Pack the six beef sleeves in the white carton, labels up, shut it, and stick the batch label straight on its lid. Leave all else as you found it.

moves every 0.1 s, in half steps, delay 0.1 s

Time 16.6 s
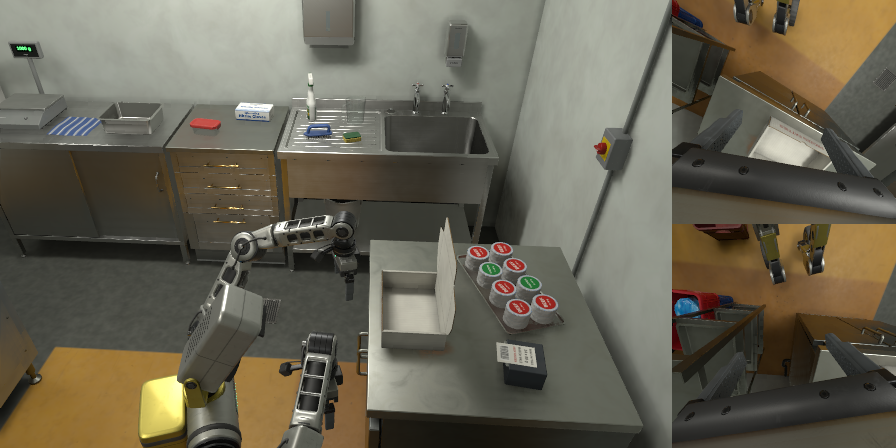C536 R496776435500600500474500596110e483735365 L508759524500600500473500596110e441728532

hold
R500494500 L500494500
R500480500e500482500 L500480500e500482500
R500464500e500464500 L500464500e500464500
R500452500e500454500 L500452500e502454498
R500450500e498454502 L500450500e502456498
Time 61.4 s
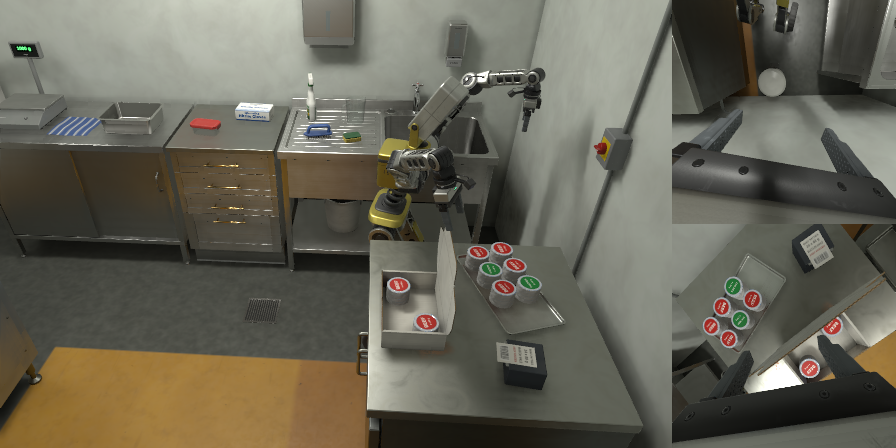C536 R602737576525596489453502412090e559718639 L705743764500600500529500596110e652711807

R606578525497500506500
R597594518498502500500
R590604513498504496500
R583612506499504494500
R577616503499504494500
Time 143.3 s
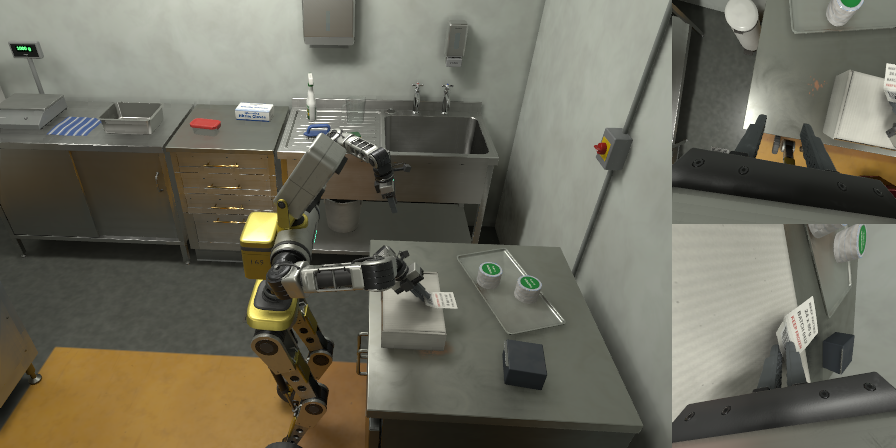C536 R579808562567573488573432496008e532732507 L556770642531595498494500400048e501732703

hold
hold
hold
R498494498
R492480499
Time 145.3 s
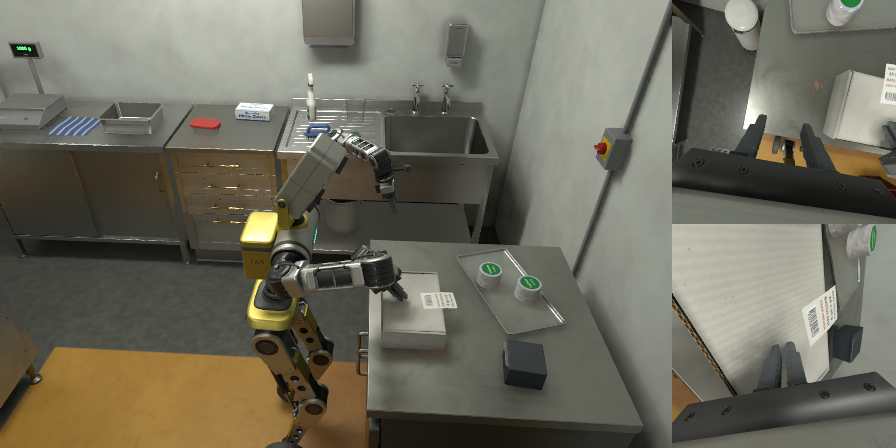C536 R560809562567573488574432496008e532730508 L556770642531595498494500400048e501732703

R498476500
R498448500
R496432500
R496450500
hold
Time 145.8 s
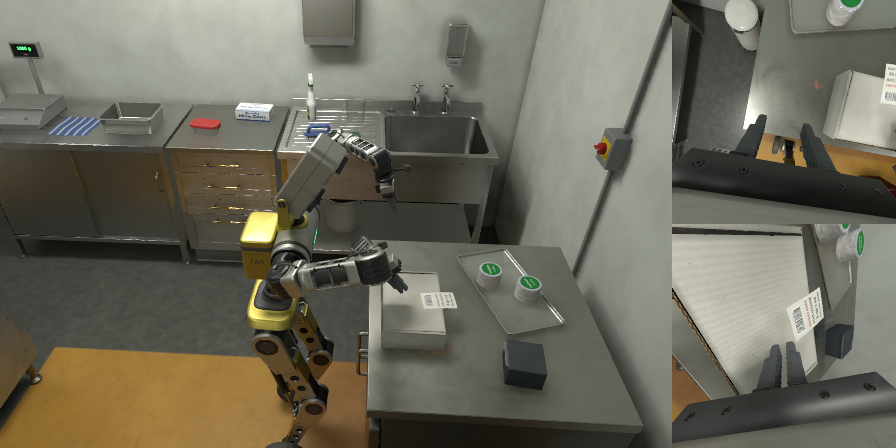C536 R559797562566574488574433496009e527724505 L556770642531595498494500400048e501732703

hold
hold
hold
hold
R496476500500500500540
R490450499500500500540e477466493
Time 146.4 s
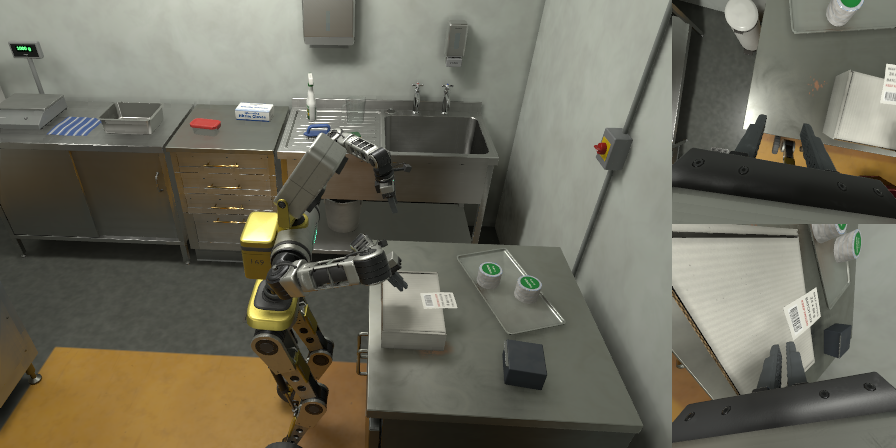C536 R559797562566574488574433496009e527724505 L556770642531595498494500400048e501732703

R482430500500500500540
R480422500500500500514
R484430500
R488446499
R494470501
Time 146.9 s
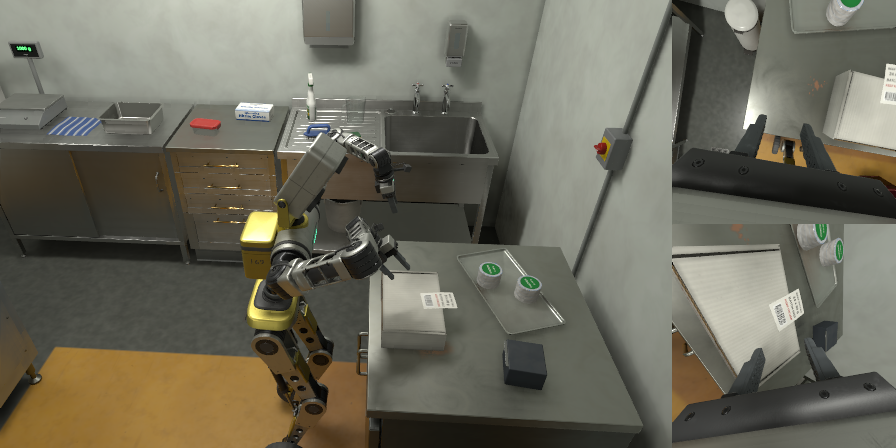C536 R555778562566574488574433496056e519713501 L556770642531595498494500400048e501732703

hold
hold
R500500500
L504502500500500498478
L523520493502504486500
L549542486505510471500
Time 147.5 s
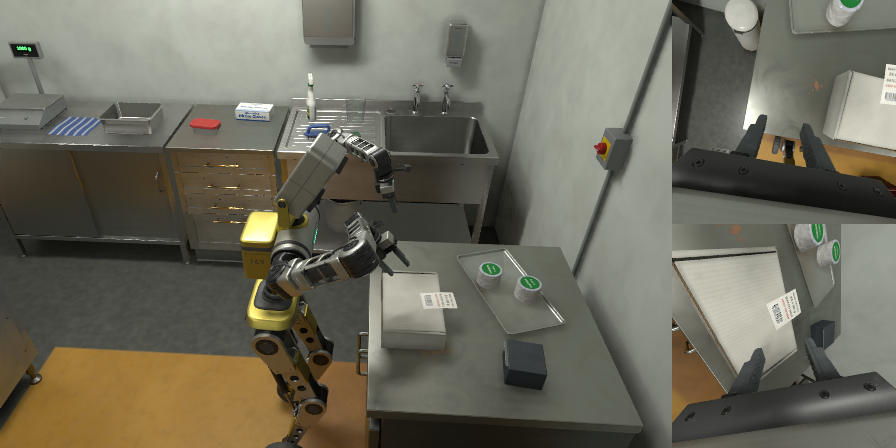C536 R555776562566574488574433496056e518713500 L557770642533594498493500400026e502732703

L573554475510518454500
L588554463515524442500
L585546453516528436500
L576534450516532438500e540514481
L567524451519536441500
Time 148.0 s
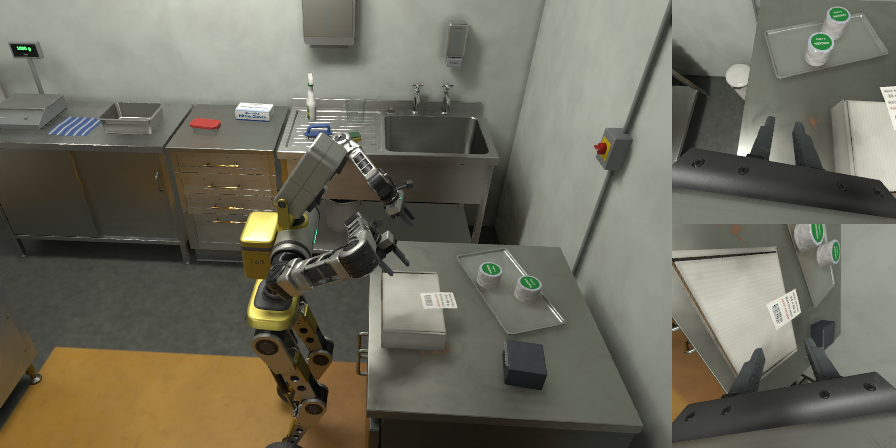C536 R555776562566574488574433496056e518713501 L575782635567574499480516403026e508736701

L560520450521538443500
L556518449521540443500e535550492
L552516449521544443500e528562495
L548514450521546445500e520558498
L542514448522548447500
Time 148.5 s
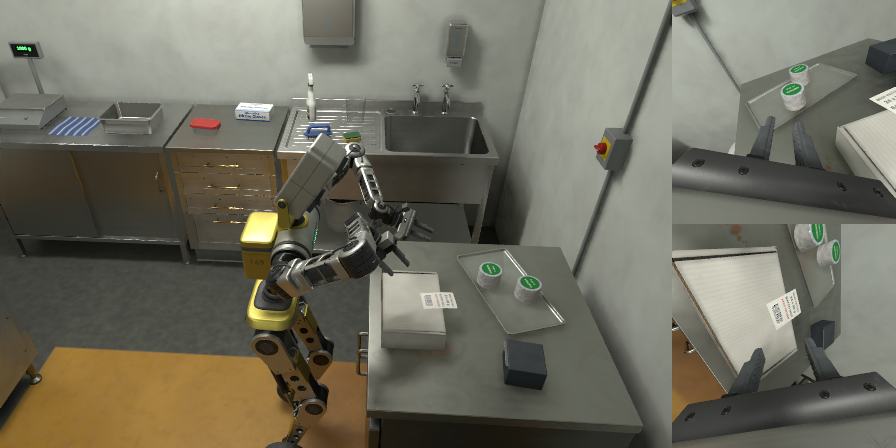C536 R555776562566574488574433496056e518713501 L592788621593529477464551422026e519748697

L538514449522548449500
L534514449520548451500
L528514452521546457500
L523516457519544461500
L521516459518542466500e527526473
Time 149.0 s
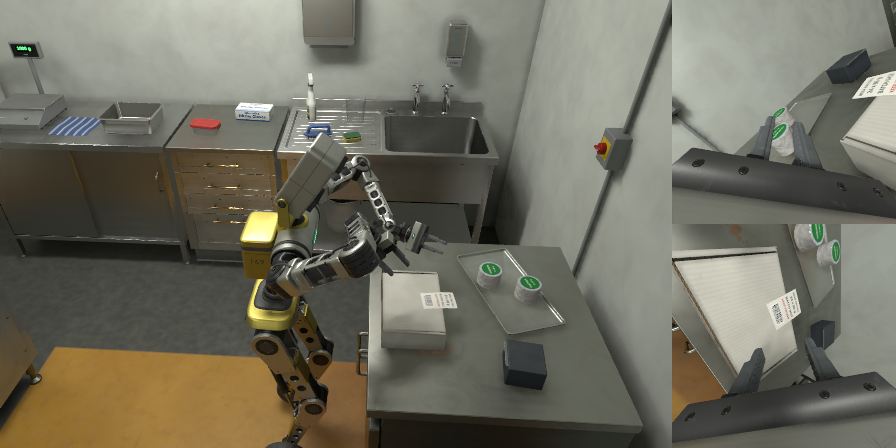C536 R555776562566574488574433496056e518713501 L601792607581499441465580451026e524760694

L519518459516542468500e536512463
L517518456518544468500e546500450
Re498494502 L516522452520548465500
L513524444520556465500e556500418
L507532439520560465500e555520405
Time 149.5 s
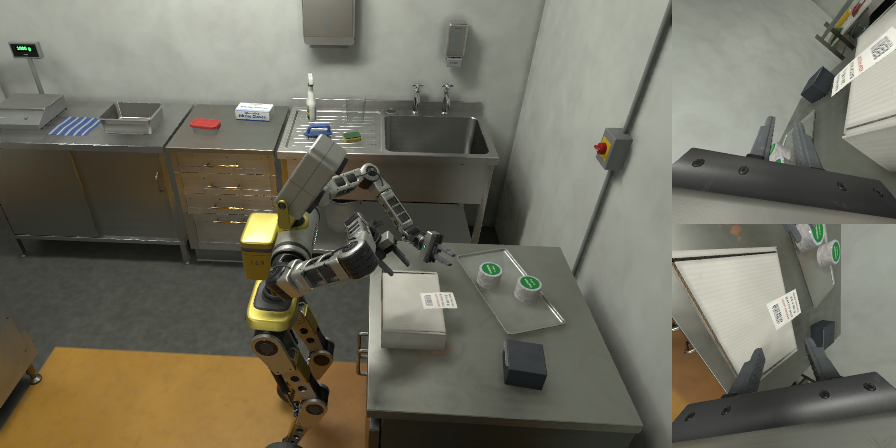C536 R555776562566574488574433496056e518712501 L606797596548491413478595477026e536761679

L497542444519556472500
L492538449515550474500
L484536454511546478500
L475534457510540481500
L474528469506528487500
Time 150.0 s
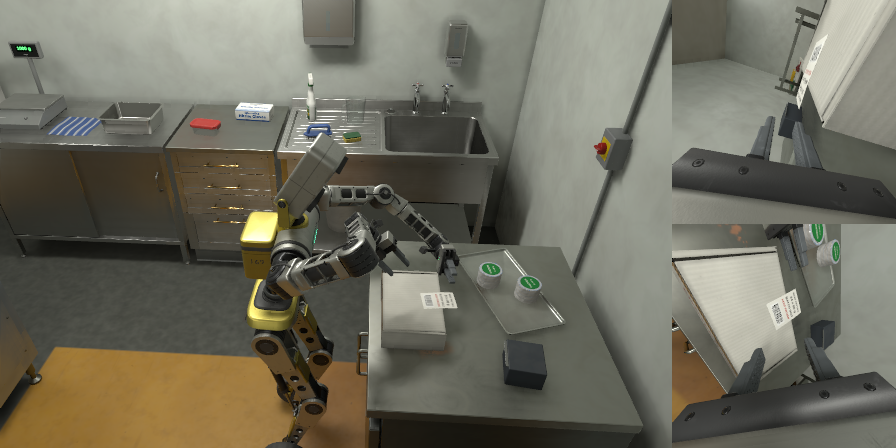C536 R555776562566574488574433496056e518712501 L604807581500498400496600498026e545772652

L486514486503512494500
hold
hold
hold
hold
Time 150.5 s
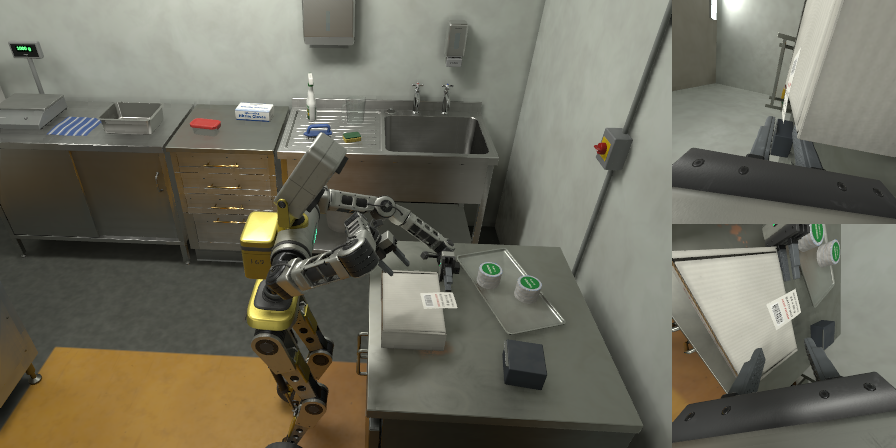C536 R555776562566574488574433496056e518712501 L601810578491500400500600500026e545774648

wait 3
L501500488
L499500474
L498500464
L498500464
L498500466
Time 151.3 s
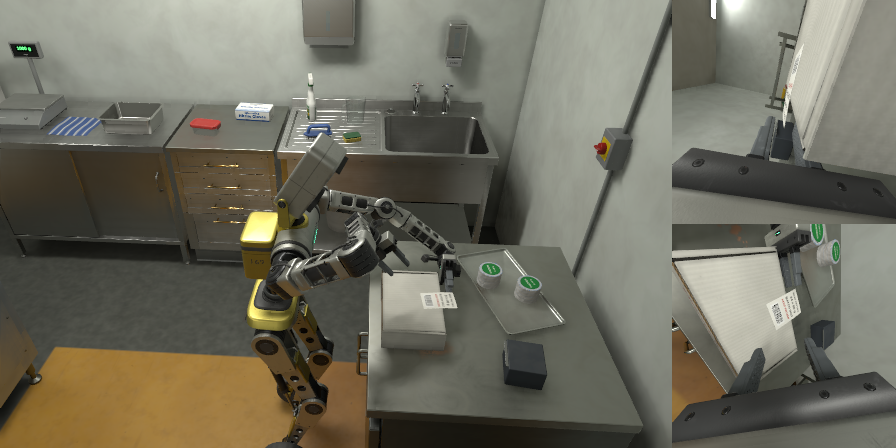C536 R555776562566574488574433496056e518712501 L601810572491500400500600500026e546774645

L499500472
L500500482
hold
hold
hold
L500500500500500500474
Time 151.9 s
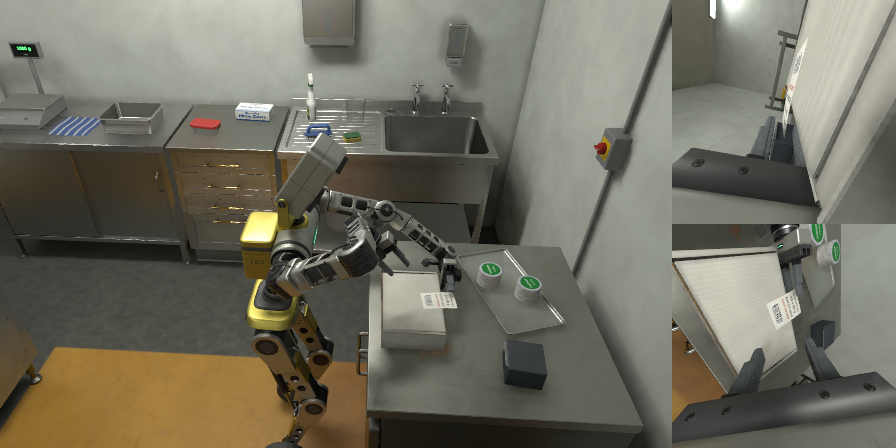C536 R555776562566574488574433496056e518712501 L601810568491500400500600500026e546775642

hold
hold
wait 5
L500500504
L501496510
L502494516
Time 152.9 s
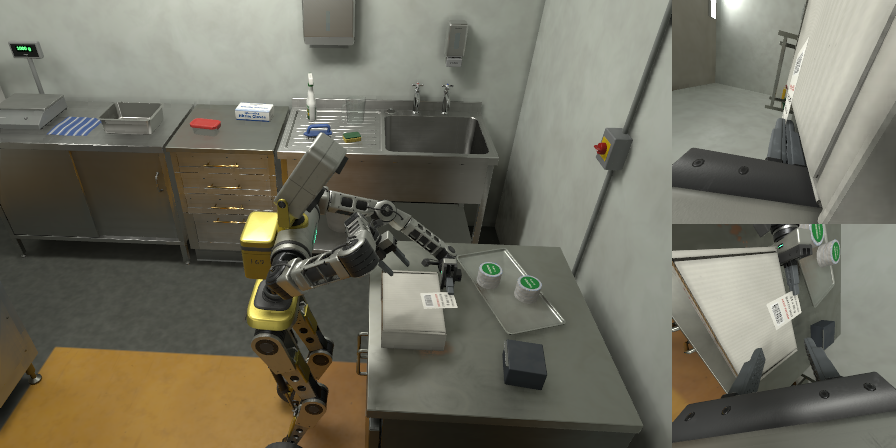C536 R555776562566574488574433496056e518712501 L601810568491500400500600500000e546775643

L502492520
L502494520
hold
hold
hold
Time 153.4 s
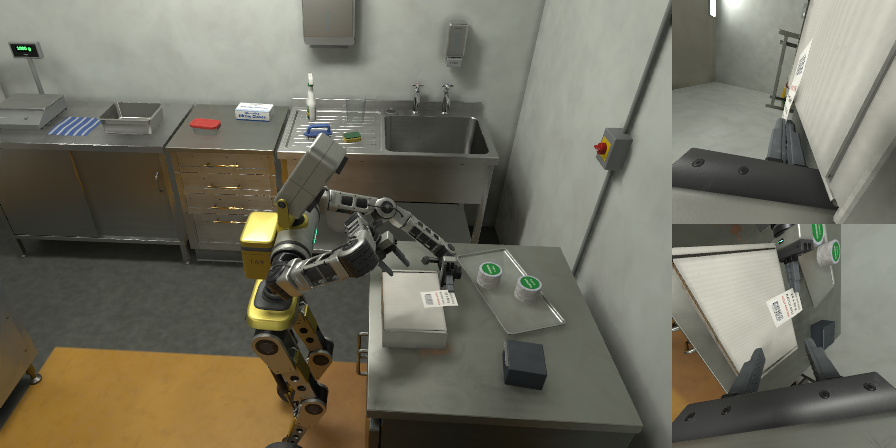C536 R555776562566574488574433496056e518712501 L601809570492500400500600500000e546773645

R516526502502498500460 L499492508500502482500
R533552504504496500460 L497484506502502466500
R543570503506496499462 L495480505503502455500
R543576505506496499500 L492476503504502449500
R543578505506494499500 L488472503503502445500
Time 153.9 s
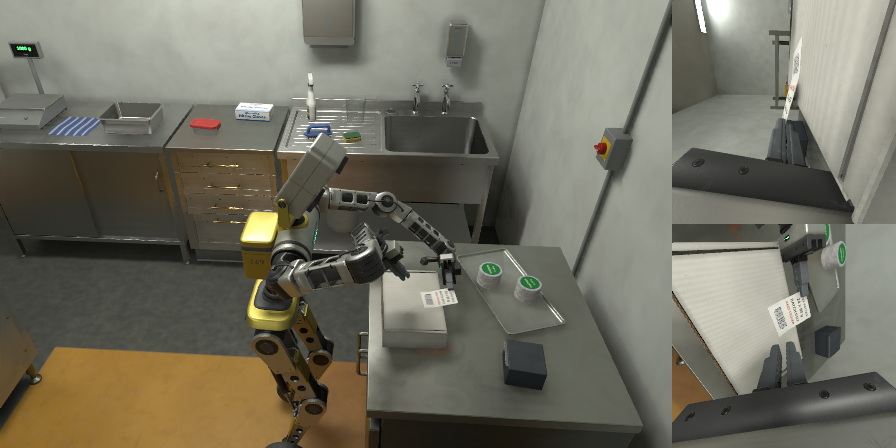C536 R563789563567574492574433496008e524721501 L600805570494504400530596502000e546767650

R543576503506494499500 L486470502503502445500
R532570500e523542503 L484472500504502447500
R518562500e519534510 L484474498504502449500
R506548501e515528508 L480476500502502449500
R502536500e511522505 L478478499502500447500
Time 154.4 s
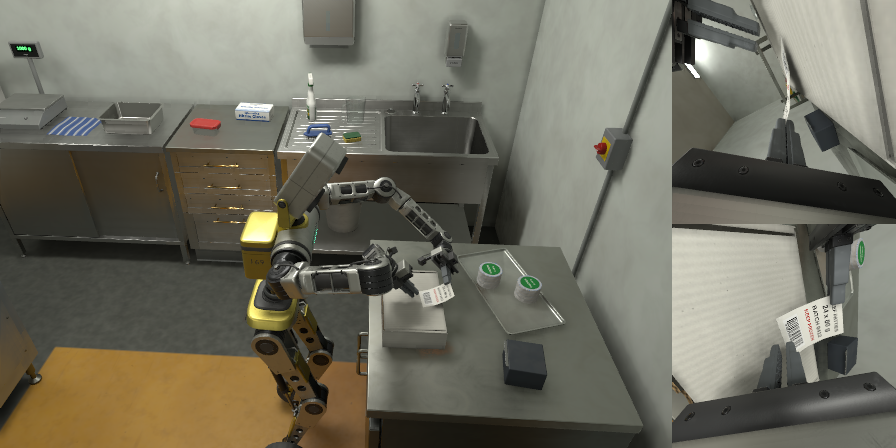C536 R570807563567574496574433496008e530732502 L596798570496510401571570504000e545758659

R500520500 L476482499502500447500
R500508500 L476484499502500449500
L480488498503500455500
L482490498503500461500
L488496499501502478500
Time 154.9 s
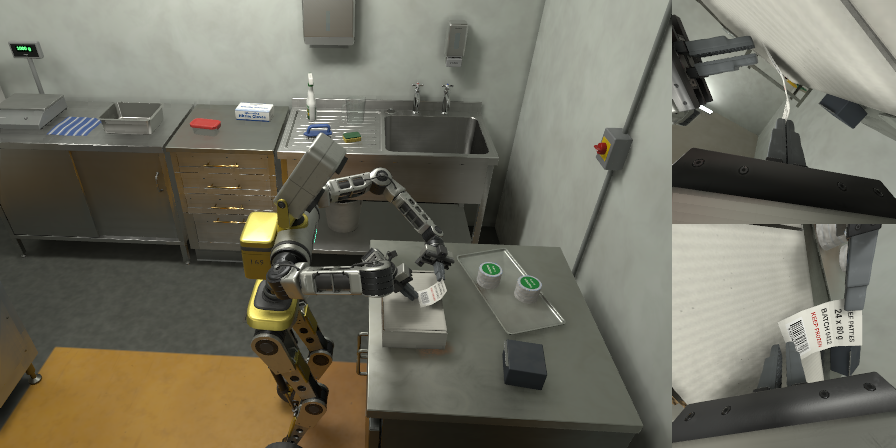C536 R570808563568573496573432496008e531733502 L590794569501513401594534506000e542755668

hold
L502502500500500500500
hold
hold
R494488501500498502500
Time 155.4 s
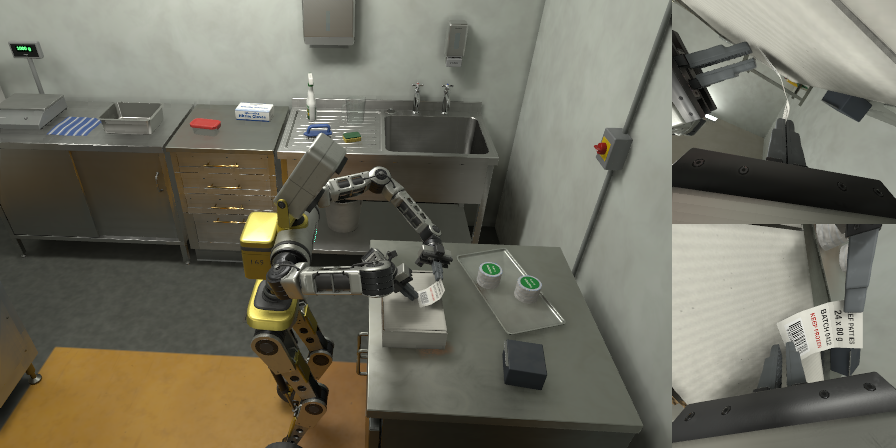C536 R570808563568573496573432496008e531733502 L590794570502513401595530505000e542755669

R484470504500494502500 L500500504500500502500
R474458517 L495498521500502514500
R468462532500496500500 L491496541499502526500e492484517
R465472547 L489498554498502534500e489480522
R464480553 L484502552497504541500
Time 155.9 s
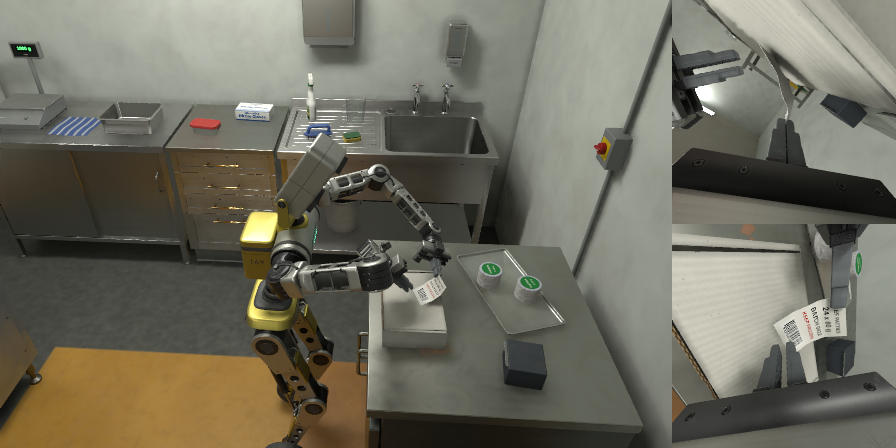C536 R563800569567574499574433499008e530728506 L588793577498512401589545504000e540752672

R466484549 L472512538498506551500
R473486540 L464518523499506557500
R485492522 L461526513501506558500
L465532508501506554500
L472534503500504546500
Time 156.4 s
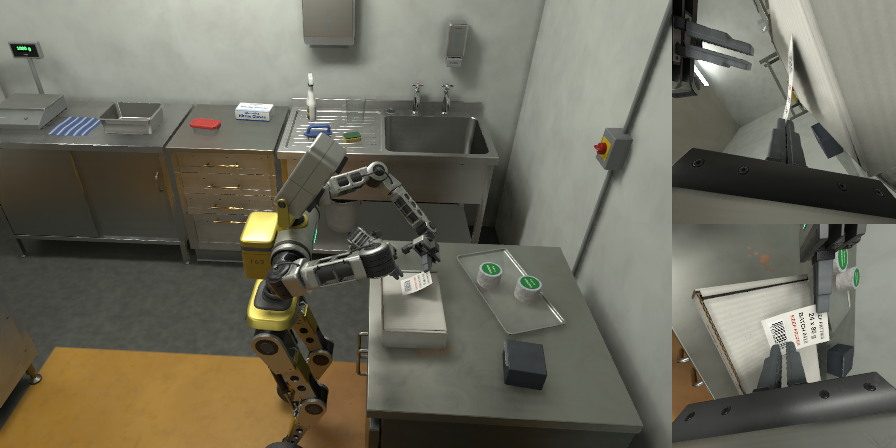C536 R557797578567574498574433499008e531726514 L579799583488508401557582500000e539753674

L482532500500502534500
L492520499500502518500
hold
L500500500500500500500
hold
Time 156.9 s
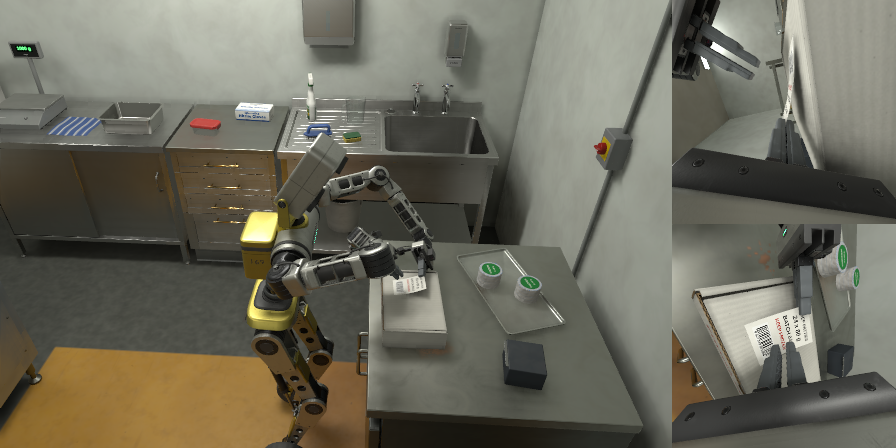C536 R557797578567574498574433499008e531726514 L577803583486506401542591499000e540756673

R500504500
R504520501e505506505
R508536501500502500500e509516511
R508544501e514524512
R508544499e513526510
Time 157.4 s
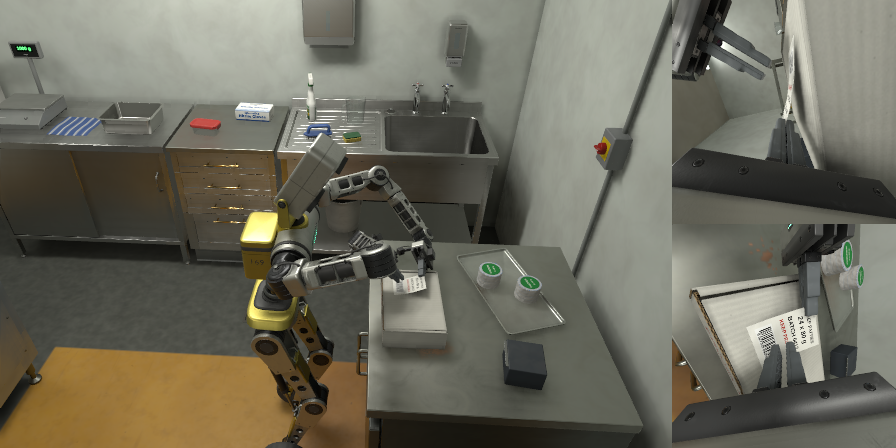C536 R559804578567574498574433498008e533729516 L577803583486506401543590499000e540756673

R504536500e509518511
R500526500e507516505
R500514500e504510501
R498510500500500502500
hold
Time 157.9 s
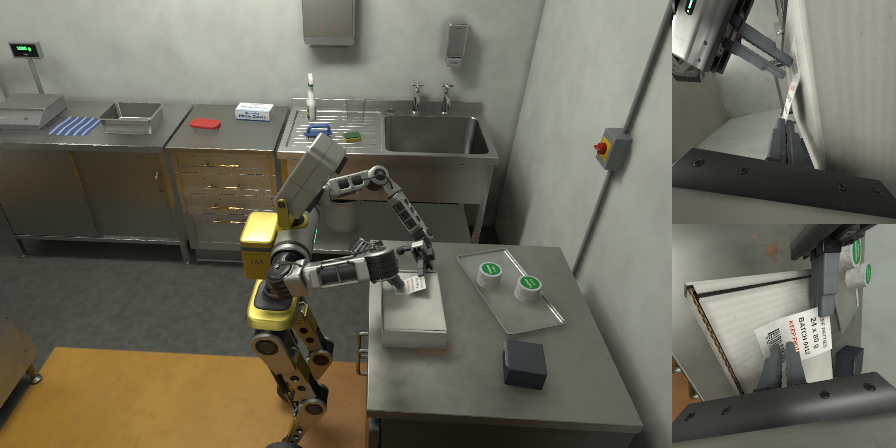C536 R559809578568573498573432498007e535732518 L577803583486506401543590499000e540756673

hold
L502500500500500500510
hold
hold
hold
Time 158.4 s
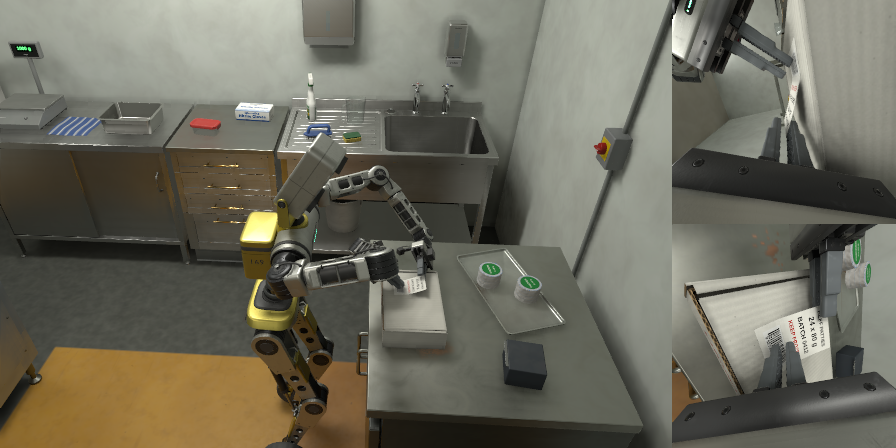C536 R559809578568573498573432498007e535732518 L577803583486506401543590499010e540756673

hold
hold
L504500516
L506496535
L508488549
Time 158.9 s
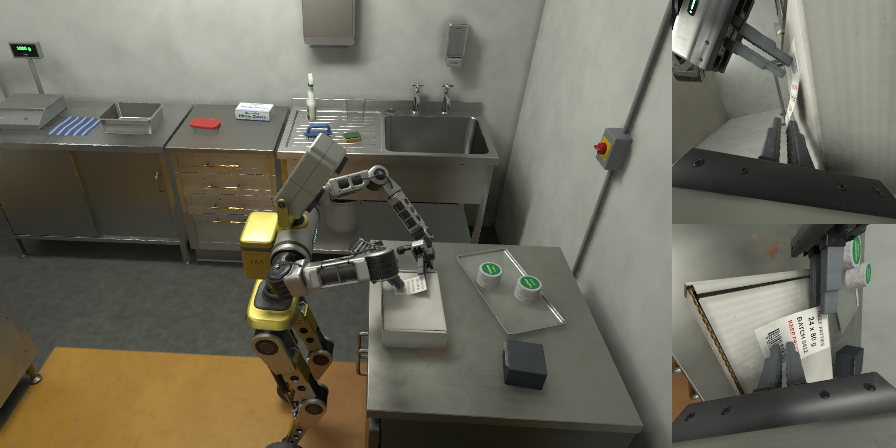C536 R559809578568573498573432498007e535732518 L577803587486506401543590499010e539755674

L509474553
L507456554
L506438552
L507424543e473450527
L506416533e474448521
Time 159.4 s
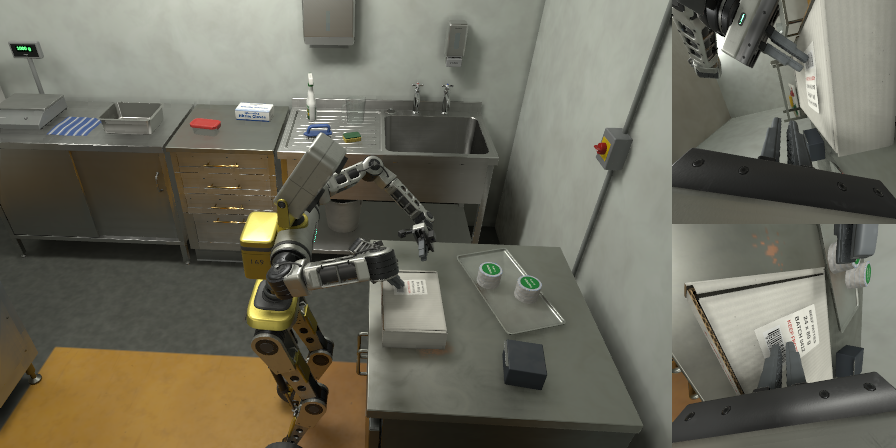C536 R559809578568573498573432498007e535732518 L579792599486506401543590499010e534750681

L503426524
L502442518
L503468510
L502490504
hold
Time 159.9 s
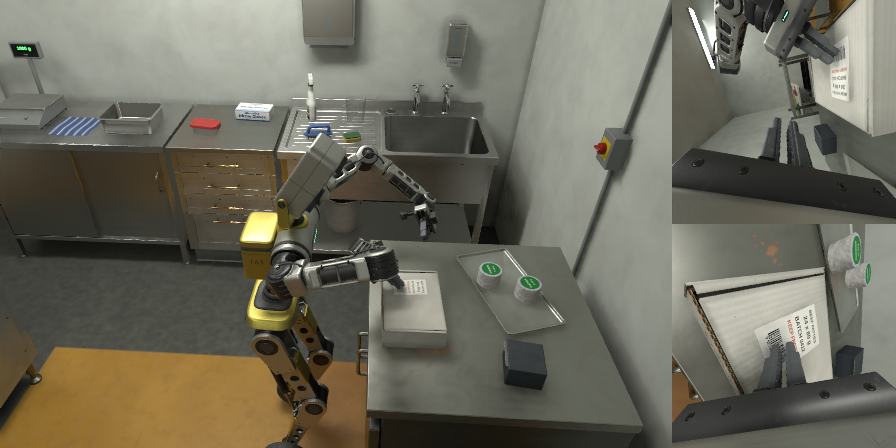C536 R559809578568573498573432498007e534732518 L580777604486506401543590499010e529740685

hold
hold
hold
L502502500
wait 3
R500488500
R508472499
R540474499
